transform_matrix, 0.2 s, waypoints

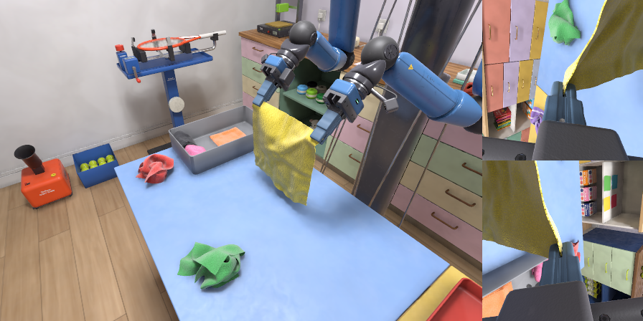R 427 -152 274, 74 8 -67, 67 7 74, 2. L 427 73 274, 74 3 -67, -67 -2 -74, 2. Base. Camera 850 402 607, -42 -66 -62, -83 56 -3
right matrix: -0.106 0.667 0.737 0.427 0.994 0.072 0.078 -0.152 -0.002 0.741 -0.671 0.274; gripper: 0.002
left matrix: 0.033 -0.669 0.743 0.427 -0.999 -0.021 0.026 0.073 -0.002 -0.743 -0.669 0.274; gripper: 0.002
base: 0.000 0.000 0.000

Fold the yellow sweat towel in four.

right matrix: -0.106 0.712 0.694 0.420 0.994 0.074 0.076 -0.152 0.003 0.698 -0.716 0.249; gripper: 0.000
left matrix: 0.033 -0.714 0.700 0.420 -0.999 -0.022 0.024 0.074 -0.002 -0.700 -0.714 0.250; gripper: 0.000
